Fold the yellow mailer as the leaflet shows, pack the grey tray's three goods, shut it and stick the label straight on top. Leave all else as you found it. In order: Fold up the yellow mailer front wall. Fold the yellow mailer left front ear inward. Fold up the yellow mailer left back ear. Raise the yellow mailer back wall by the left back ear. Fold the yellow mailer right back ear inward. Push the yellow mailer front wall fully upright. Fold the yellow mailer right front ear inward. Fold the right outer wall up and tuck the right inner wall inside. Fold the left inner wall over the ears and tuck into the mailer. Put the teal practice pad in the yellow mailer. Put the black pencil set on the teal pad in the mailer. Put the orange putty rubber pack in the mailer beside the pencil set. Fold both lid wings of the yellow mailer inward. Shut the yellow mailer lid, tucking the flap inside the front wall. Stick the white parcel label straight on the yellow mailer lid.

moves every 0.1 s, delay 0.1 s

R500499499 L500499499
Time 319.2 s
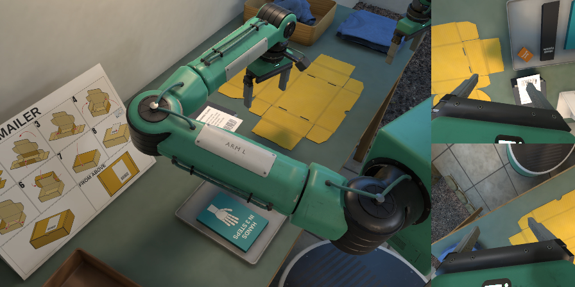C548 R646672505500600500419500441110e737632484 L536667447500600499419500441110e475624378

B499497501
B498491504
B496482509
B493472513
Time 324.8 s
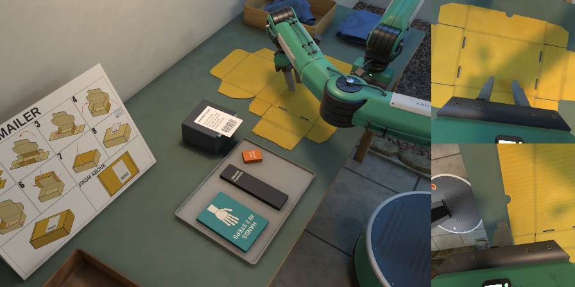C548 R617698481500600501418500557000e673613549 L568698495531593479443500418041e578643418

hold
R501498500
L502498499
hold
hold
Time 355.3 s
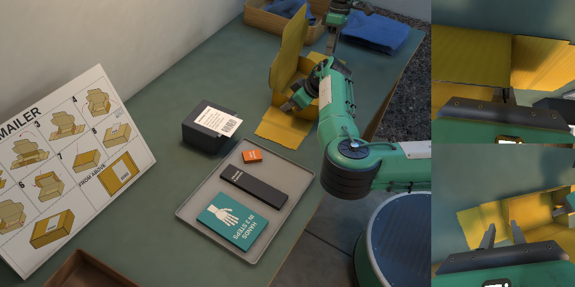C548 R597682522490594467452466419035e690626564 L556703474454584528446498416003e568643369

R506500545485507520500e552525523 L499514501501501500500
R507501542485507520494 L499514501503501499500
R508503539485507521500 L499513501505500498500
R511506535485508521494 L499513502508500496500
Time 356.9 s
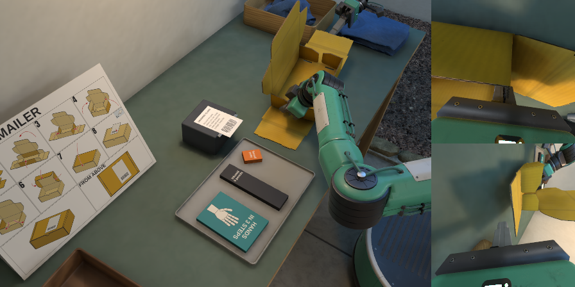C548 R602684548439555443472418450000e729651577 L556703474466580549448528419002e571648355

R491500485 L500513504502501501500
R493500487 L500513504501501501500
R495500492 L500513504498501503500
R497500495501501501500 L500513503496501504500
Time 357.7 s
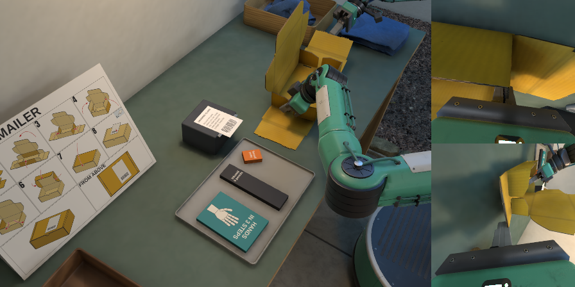C548 R598684541437557447471420448000e726650577 L556703474460583540447515417002e570646360

R491500484505501499500e488488499 L500514502492501505500e497497518
R490500482505501498500 L499514502493501505500
R490500482505501498500 L499514501495501503500
R490499484505501499521 L499514501497501502500
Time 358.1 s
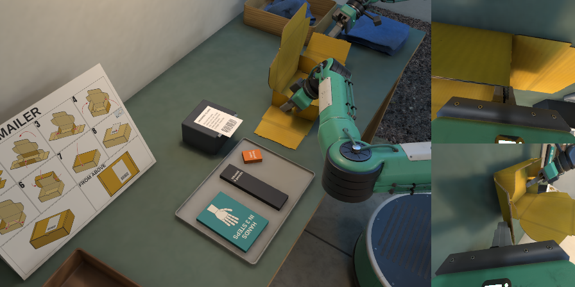C548 R595684535438563453468425443000e722645577 L556703474454584530446501416002e569643367

R489499485510502498500 L499514500498501501500
R487499485515503496533
R485499484516504496500 L499514500
R486500485514504497504
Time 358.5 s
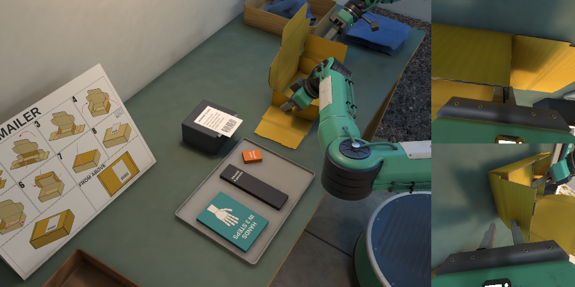C548 R589683528439573469462439431033e711634574 L556703474454584529446499416002e568643368

R487501486513503498500e474475489
R488501487512503499500
R488503487510503499500
R488505488508502500500
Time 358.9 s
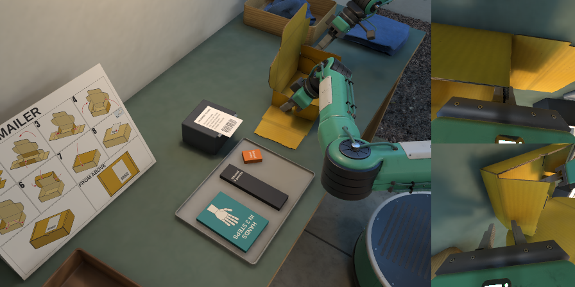C548 R584684523440579485457453423036e701625570 L556703474454584529446500416002e568643368

R488508489507502501500
R490511490506502501500
R493512492509501499500
R495510494512501497503
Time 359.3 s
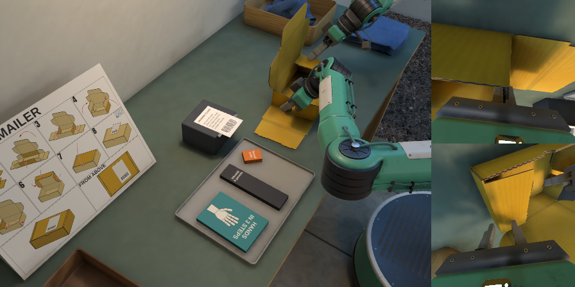C548 R581687519439579494456460420037e695624567 L556703474454584529446499416002e568643368

R496509496515501495500
R498509497517501494500
R498511498517501494500
R499515498516500494500
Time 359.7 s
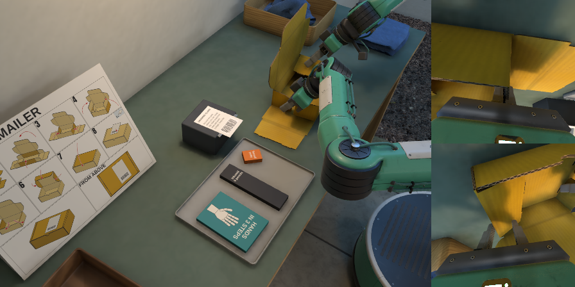C548 R580690518445582517452486414041e683618559 L556703474454584529446499416002e568643368

R499518499513500496500e479498484
R499519499508500499492e485502489
R500518501504500501500
R502517502501499501492
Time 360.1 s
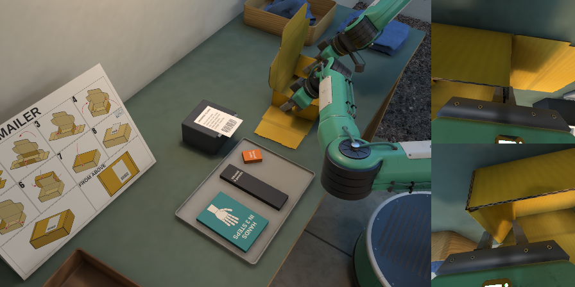C548 R580695518447579530451500413035e678616554 L556703474454584529446499416002e568643368

R503511504499499500492
R505504507
R504500505499500499492
R503498504
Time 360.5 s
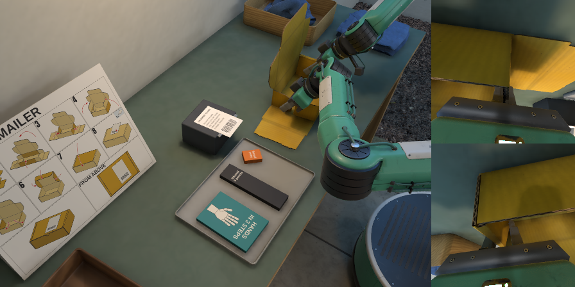C548 R580697520446579530452500413025e679618555 L556703474454584529446499416002e568643368

R502497503500500499492
R502496503 L499514500498500501500
R501498502501500499492 L499514500
hold
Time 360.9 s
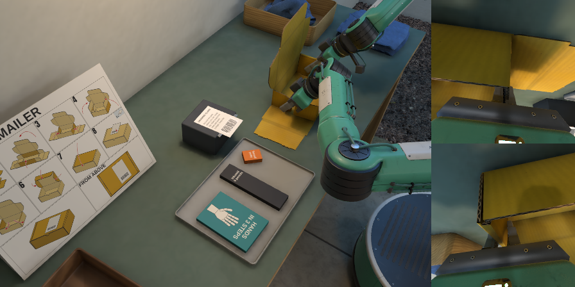C548 R581696520446579529451499413018e680617556 L556703475454584530446500416002e568643368

R500499501501499500492
L499514500
R500499500500500500494
hold
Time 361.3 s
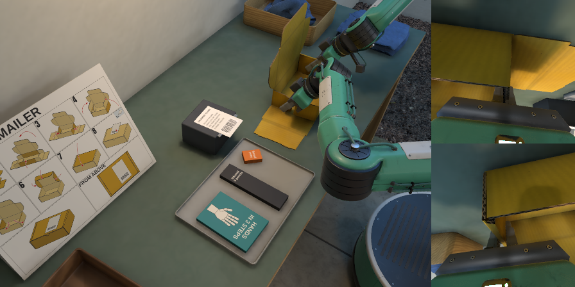C548 R581696521447579530451500413010e680617556 L556703475454584530446500416002e568643368

R499499498500499500496
hold
R499500498 L499514500498501500506
R499502498499499501506 L500515500496501498500
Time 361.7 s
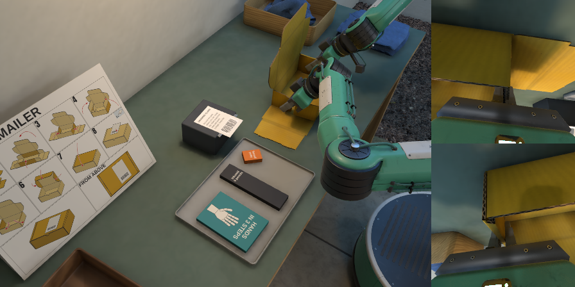C548 R581696521447579531451501413009e680617556 L556703475454584530446500416002e568643368

R499505498 L500515500496500496500
R499508498
R500512498 L501515500497501497500
R500516498
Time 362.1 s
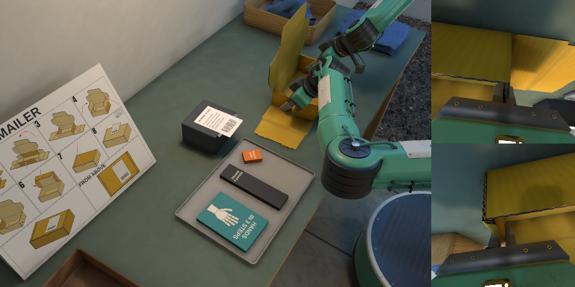C548 R581697521446578531450500413009e680618556 L556703475455585528446499416003e568643369

R500519497
R500521497
R499521498
R499523498
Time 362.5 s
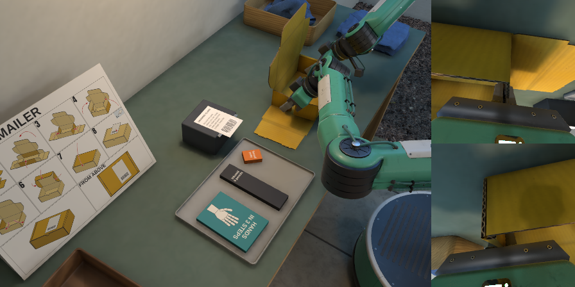C548 R582700521447579531450501413010e679620556 L556703475455585528445499416003e568643369

R499524498
R499524498
hold
hold
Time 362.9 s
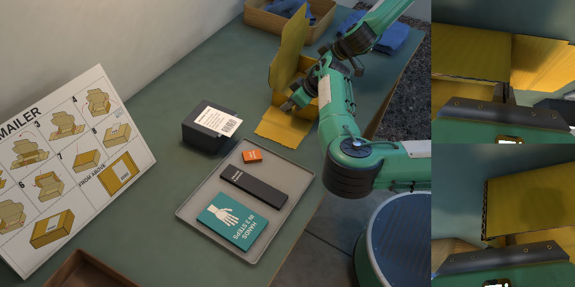C548 R582701521448580530450500413010e679620556 L556703475455585528445499416003e568643369

R498521499
R498517499
R498512499
R498511499
hold
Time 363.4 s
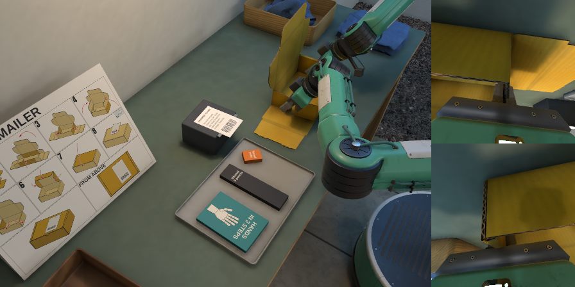C548 R582701521448580530450500413009e679620556 L556703475455585528445499416003e568643369

hold
R498511498501498502504 L500507500499500499517
L500500500500500500500
L500497500
L501494501
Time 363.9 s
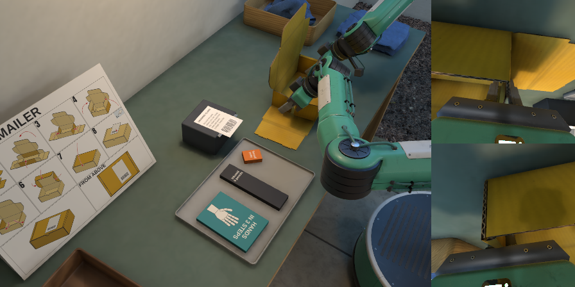C548 R582701521448580529452501413009e679620556 L556702475455585528445499416020e568643369

R499511500 L502480499
L503467498
L502460496501500499500e501479494
Re498506500 L500462492503500496494
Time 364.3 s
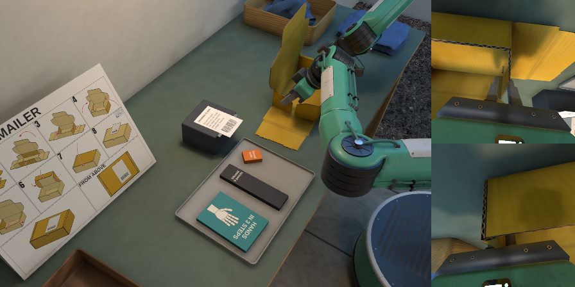C548 R582701521448581529452500412009e679620556 L557690474456585529445500416020e569637367

L493474479510502488500
R499511500501500503500 L485487466517503481494
L480497458521503477495
L480499459522503476500
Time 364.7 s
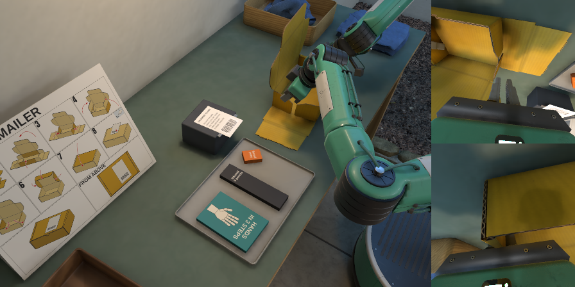C548 R582701521448581529452500412009e679619556 L553683464474586545446525420008e571637351

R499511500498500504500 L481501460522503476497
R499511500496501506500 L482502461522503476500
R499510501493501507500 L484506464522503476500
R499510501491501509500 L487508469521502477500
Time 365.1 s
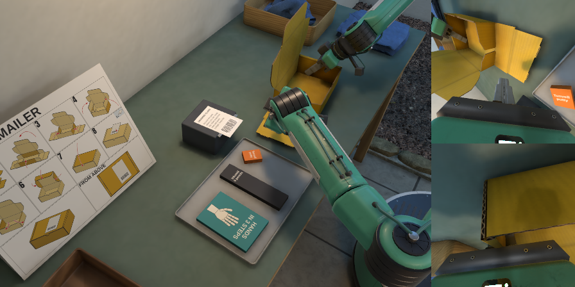C548 R582701521446580525452495412009e680620557 L544683446505570571460567437000e581645326

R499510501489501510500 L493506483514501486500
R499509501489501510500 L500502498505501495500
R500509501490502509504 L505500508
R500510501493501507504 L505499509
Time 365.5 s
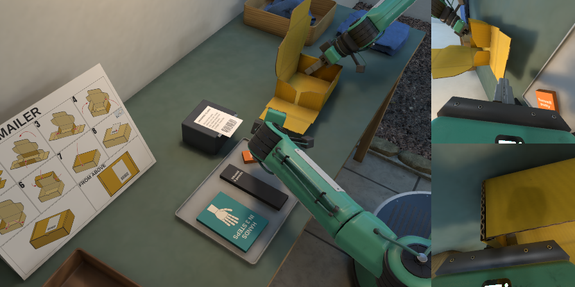C548 R581700521438578511453474416013e689626564 L542685441517555582472582450000e585651320

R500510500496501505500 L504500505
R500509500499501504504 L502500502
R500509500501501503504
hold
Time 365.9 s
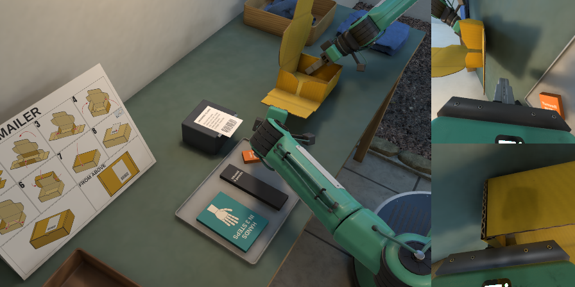C548 R581701521436576507454469417009e691627565 L543685442517556581472582450000e585651320

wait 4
L501499500
hold
hold
hold
R500509501502501502492 L505500508
L509500514e496498506
